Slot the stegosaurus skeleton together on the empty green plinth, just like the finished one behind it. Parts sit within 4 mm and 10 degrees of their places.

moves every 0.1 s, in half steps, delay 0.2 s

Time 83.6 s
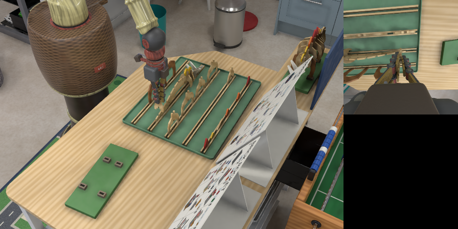C545 R475764531500600500448500414005e430612577

hold
R498500501499500498500
hold
hold
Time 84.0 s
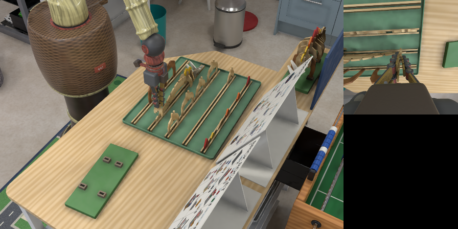C545 R474768531500600500449500414005e431615575

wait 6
R496502501
R496506501
R496510501
R496512501
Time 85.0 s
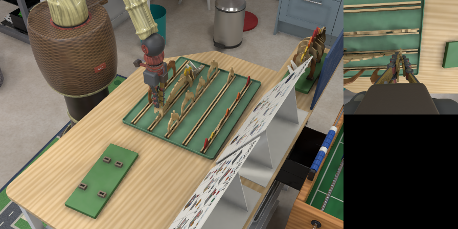C545 R474768532500600500449500414005e431615575

R496512501
R497512502
R497512502
R498512501
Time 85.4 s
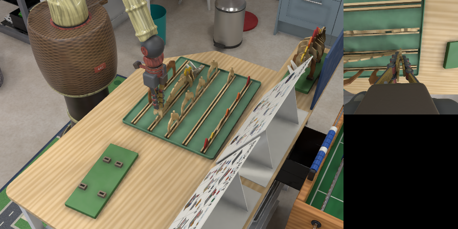C545 R474770531500600500449500414005e432616575

R498512501
R498512501
R498512501
R498512501
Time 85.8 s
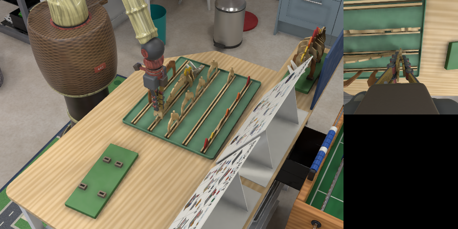C545 R474773532500600500449500414005e432618574

R498514501
R498516501
R498516501
R498516501
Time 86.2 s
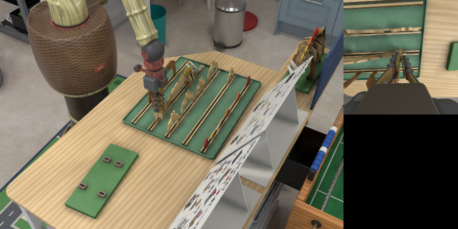C545 R474775532500600500449500414005e433619573

R498512501
hold
hold
R498504501
